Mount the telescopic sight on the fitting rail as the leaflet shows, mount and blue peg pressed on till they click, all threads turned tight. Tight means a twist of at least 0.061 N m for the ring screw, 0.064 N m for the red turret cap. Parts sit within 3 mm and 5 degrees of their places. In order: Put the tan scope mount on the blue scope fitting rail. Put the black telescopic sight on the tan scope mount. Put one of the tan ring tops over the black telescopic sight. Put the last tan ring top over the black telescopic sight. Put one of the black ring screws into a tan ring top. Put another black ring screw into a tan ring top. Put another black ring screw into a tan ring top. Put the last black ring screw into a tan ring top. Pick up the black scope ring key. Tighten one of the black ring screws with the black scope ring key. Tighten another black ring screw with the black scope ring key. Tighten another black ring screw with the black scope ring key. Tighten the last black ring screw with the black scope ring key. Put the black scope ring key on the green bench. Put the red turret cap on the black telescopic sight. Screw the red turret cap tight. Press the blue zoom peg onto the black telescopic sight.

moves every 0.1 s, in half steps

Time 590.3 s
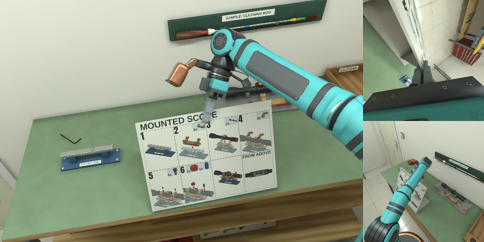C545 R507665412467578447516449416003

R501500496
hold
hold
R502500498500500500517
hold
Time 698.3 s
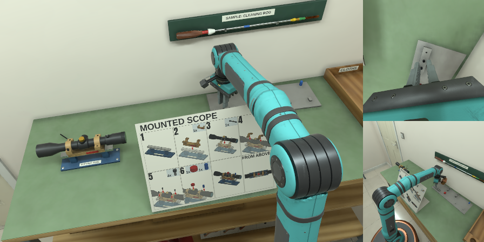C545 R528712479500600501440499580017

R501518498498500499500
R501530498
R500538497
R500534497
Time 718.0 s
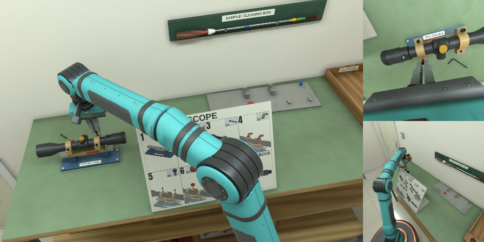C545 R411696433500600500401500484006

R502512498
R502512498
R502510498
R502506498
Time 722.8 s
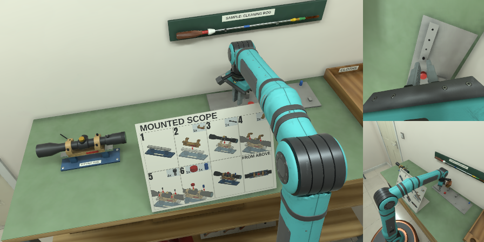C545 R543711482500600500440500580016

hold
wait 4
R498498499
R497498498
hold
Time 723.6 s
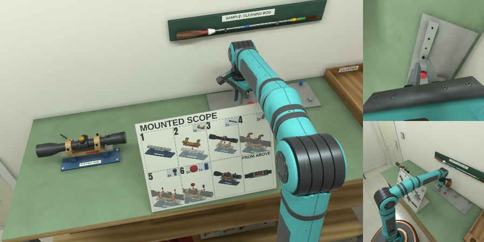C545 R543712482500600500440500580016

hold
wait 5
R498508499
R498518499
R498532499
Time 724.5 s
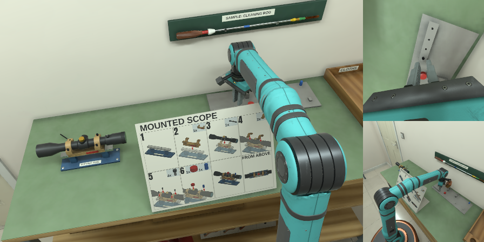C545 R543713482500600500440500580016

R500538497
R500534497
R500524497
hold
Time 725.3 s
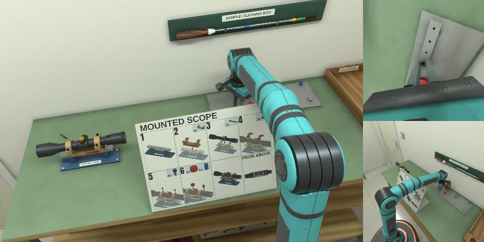C545 R543719482500600500440500580015

hold
hold
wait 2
R500494497
R500488497
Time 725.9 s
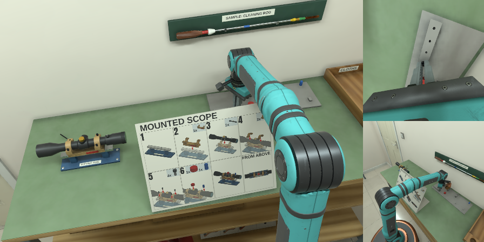C545 R543719482500600500440500580007

R497478498
R495470496
R479460492
R461454486
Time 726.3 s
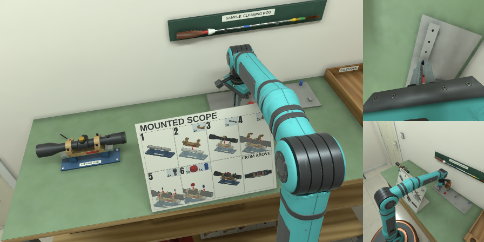C545 R541714481500600500440500580007

R431452476
R405454466
R378456459
R360456450
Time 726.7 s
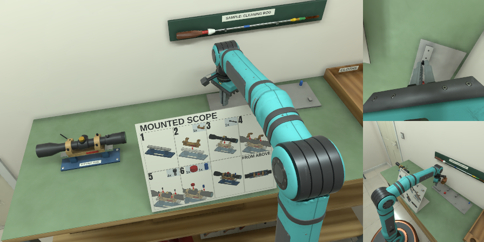C545 R526708477501600500440500580007

R347458448
R340460443
R338460443
R338460443
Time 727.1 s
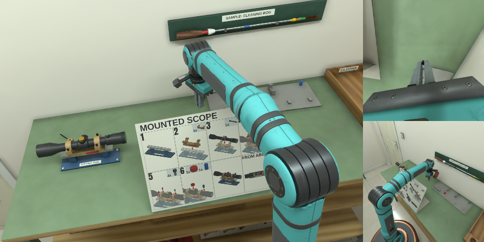C545 R501701468501600500440500580007

R338460443
R338462443
R338460443
R339460442499498502500
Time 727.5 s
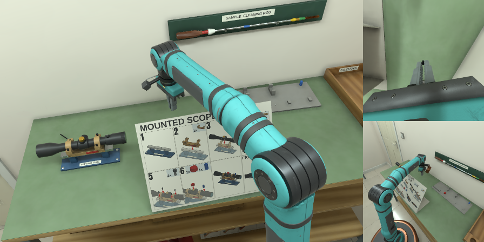C545 R476695460501600500440500580007

R339462445499494502500
R339466444499488502500
R337470443499476502500
R337476442499462502500
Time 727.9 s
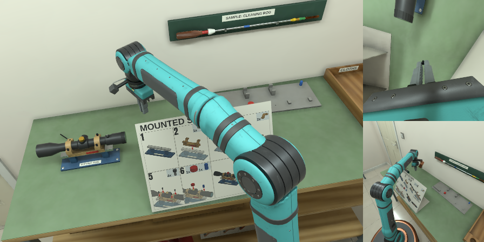C545 R450690451501600500434501575007

R336480443499446502500
R337486443500434503500
R337488444500426503500
R337490441500422503500
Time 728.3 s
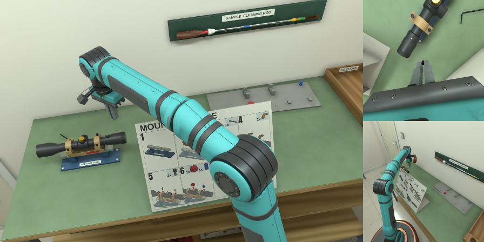C545 R424688442501600500412500548007

R336492443498420501500
R340496443498420501500
R351504448498424501500
R371514453500434502500
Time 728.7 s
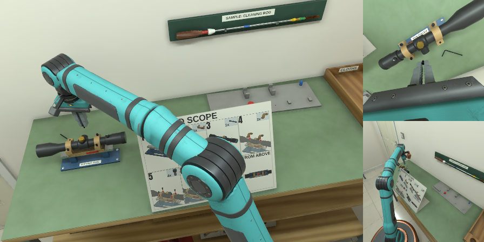C545 R399688434501600500400501507007

R397522464500448502500
R425526472500460502500
R453526482
R475524489500486502500
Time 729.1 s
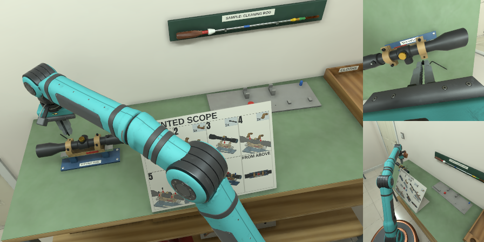C545 R386693430500600500401500485007

hold
hold
R502502498
hold
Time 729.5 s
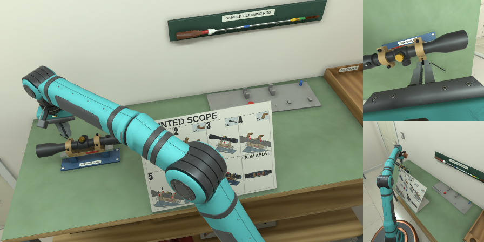C545 R385694429500600500401500484007

R502498498
hold
hold
hold
R504496499
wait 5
R504502499
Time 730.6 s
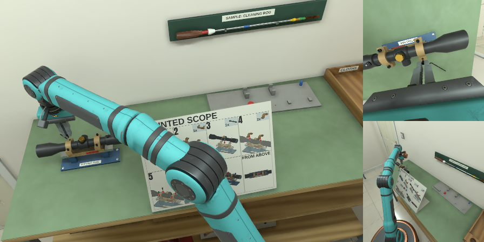C545 R386694429500600500401500484007

R504508499
R504512499
R502514498
R502512498
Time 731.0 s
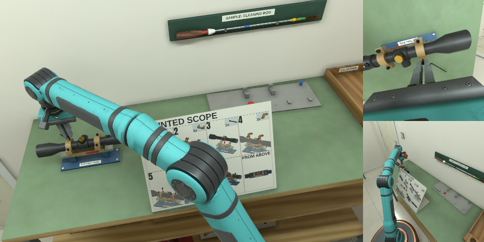C545 R386696429500600500401500484007

R502510498
R502508498
R502506498
R502504498
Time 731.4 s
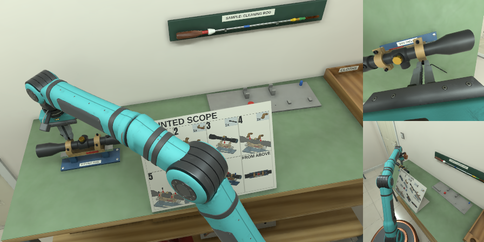C545 R386698429500600500401500484007

R502502498
R502500498
hold
hold
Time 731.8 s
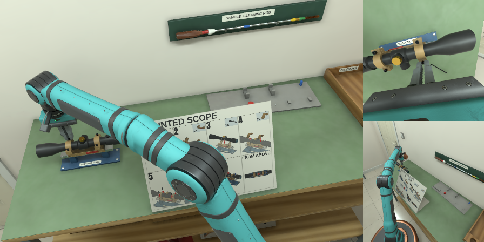C545 R386699429500600500401500484007

R502498498500500500510
hold
hold
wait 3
R502488498
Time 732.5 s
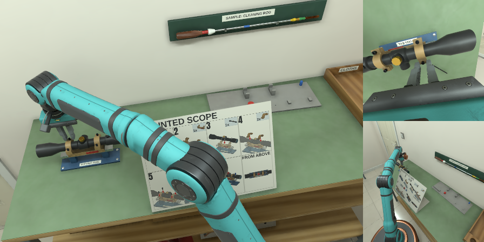C545 R386699429500600500401500484017

R502478498500500500503
R502458498
R502444498
R502440498
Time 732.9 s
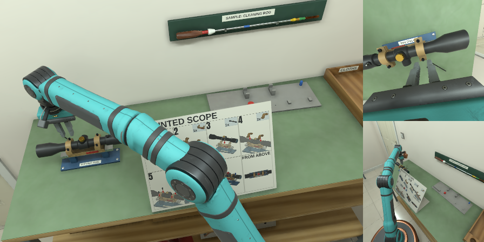C545 R386693430500600500401500484020

R502446498
R502464498
R502480498500500500503
hold
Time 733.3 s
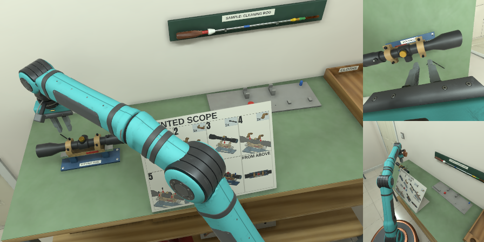C545 R386688429500600500401500484023

hold
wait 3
B500504500
B500517500
B500532500
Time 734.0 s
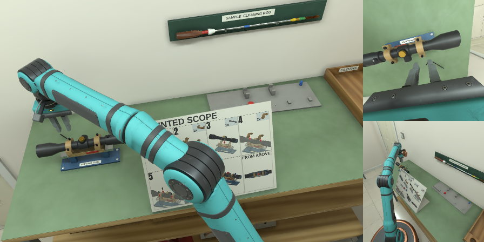C545 R385688429500600500401500484023

B500542500
B500542500
B500531500
B500514500
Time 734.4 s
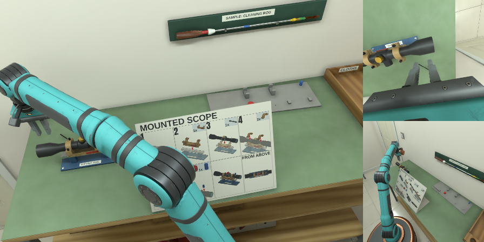C545 R366689426500600500401500484023

hold
hold
hold
hold
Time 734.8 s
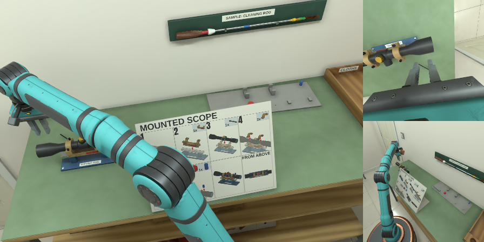C545 R367688426500600500401500484023

hold
hold
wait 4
R502492498
R502488498
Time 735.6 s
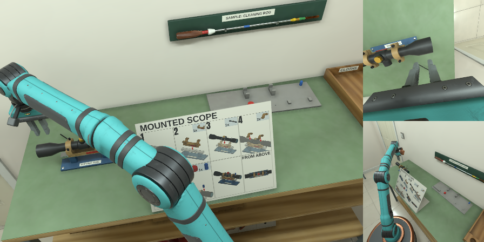C545 R367688426500600500401500484023

R502480498500502500500
R502476500500508500500
R503476507500520500500
R504484515500536500500
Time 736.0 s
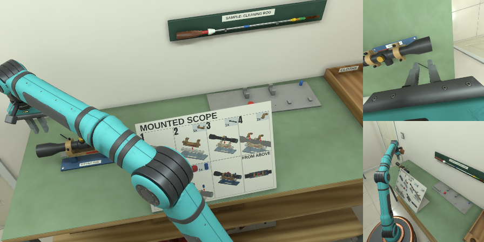C545 R367685427500600500401500488023

R505502523500560500500
R506520531500580500500
R508538538500600500500
R507550543500612500500
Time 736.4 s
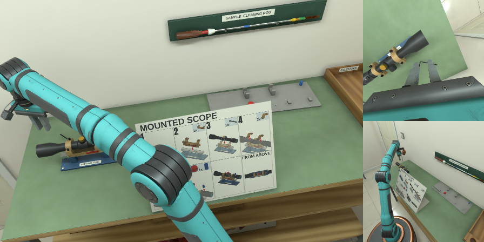C545 R367687431500600500403500526023

R508560547500620500500
R508564549502624499500
R509564549502626499500
R507564548501626499500
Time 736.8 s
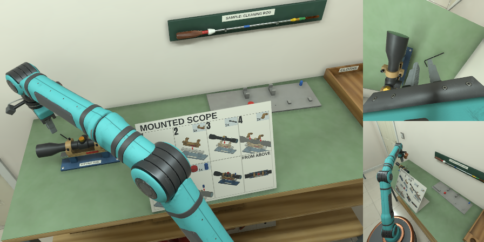C545 R368696438500600500433500574023

R508564546500624500500
R508560547502620501500
R508554542500608500500
R507546535500592500500
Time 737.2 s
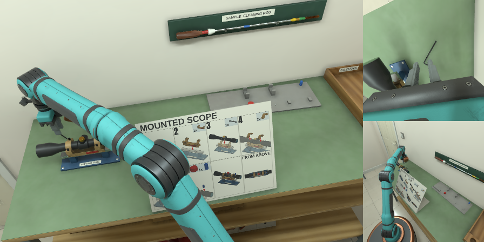C545 R369708447500600500501500600023

R504534526500568500500
R504520516500548500500
R504508509
hold
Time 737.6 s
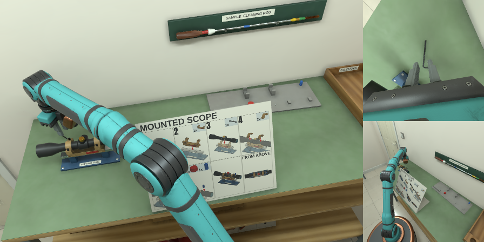C545 R369713450500600500533500594023

hold
hold
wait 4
R503506497
R503518497501502502500
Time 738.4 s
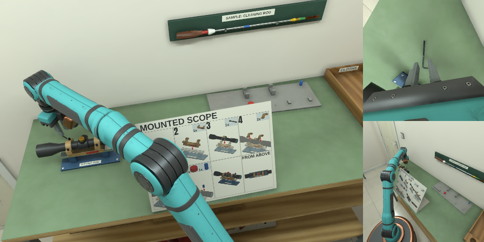C545 R370713451500600500534500594023

R503538497
R504550499
R504554499
R504546499
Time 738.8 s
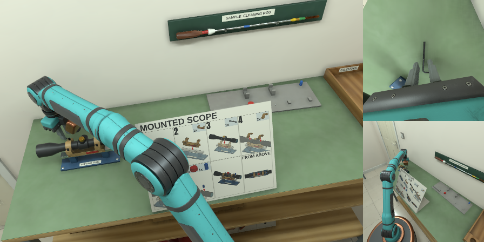C545 R370720450500600500535500594023

R503532497
R503520497
hold
R502502499
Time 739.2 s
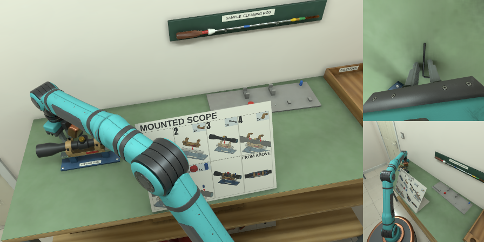C545 R370725450500600500535500594023

hold
hold
R502498499500500500477
hold
hold
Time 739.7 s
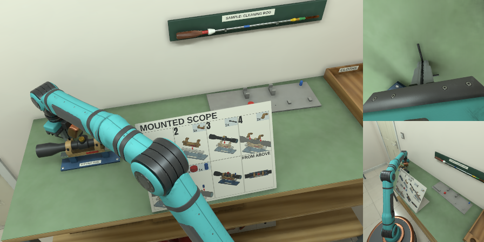C545 R370725450500600500535500594003

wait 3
R501494497
R501486497
R501470497
R502450499
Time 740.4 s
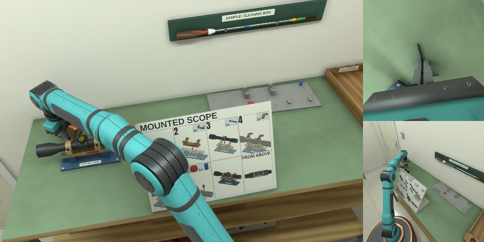C545 R370723450500600500535500594003

R504428499
R506412498502498499500
R510400492502490499500
R519396482500478500500
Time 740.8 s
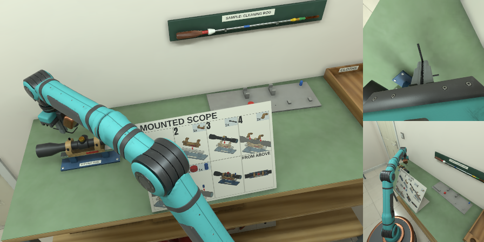C545 R370710450500600500533500595003

R532400470500458500500
R545406458500438500500
R559418443500418500500
R573426431500402500500
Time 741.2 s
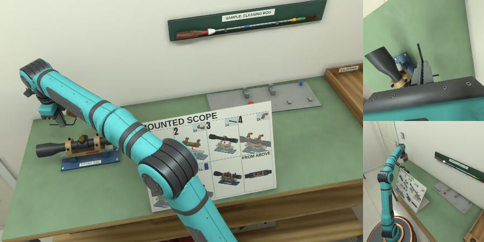C545 R377696443500600500499500600003

R582434423500390500500
R585438421500384500500
R585440420500380500500
R586440419500378500500
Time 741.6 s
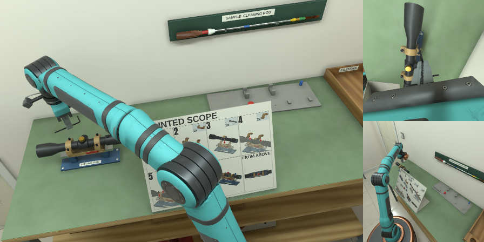C545 R390687431500600500440500580003

R587440418500378500500
R587440417500380500500
R583450421500386500500
R578462426500394500500
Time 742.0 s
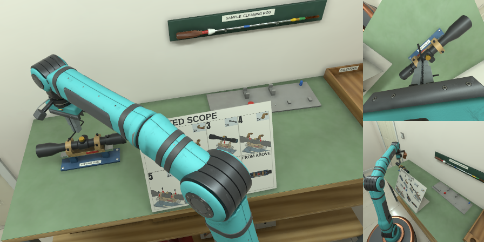C545 R403678419499600500404499528003

R567490439500410500500
R555516452500426500500
R537550467500450500500
R522574478500468500500
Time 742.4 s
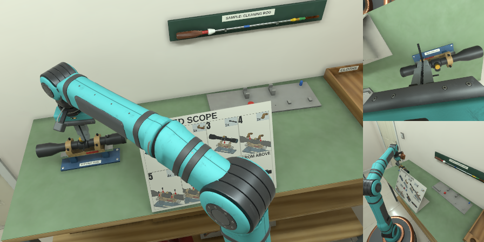C545 R411682411500600500401500489003

R513586487
R507582493500492500500
R505564497
R502544498
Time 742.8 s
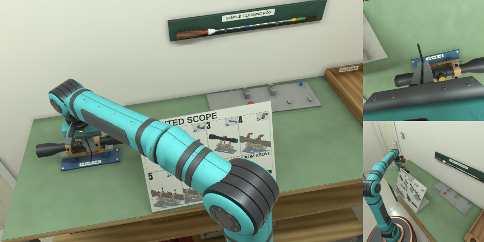C545 R412694410500600500401500484003

R502524498
hold
hold
hold
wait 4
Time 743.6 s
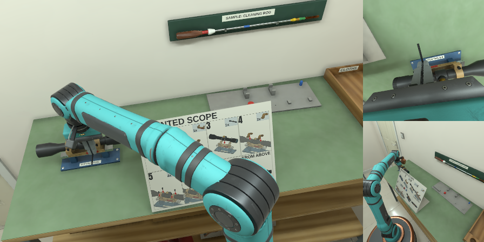C545 R412697410500600500401500484003

R502504500500500500508
R502510500
R502518500
R502522500500500500508
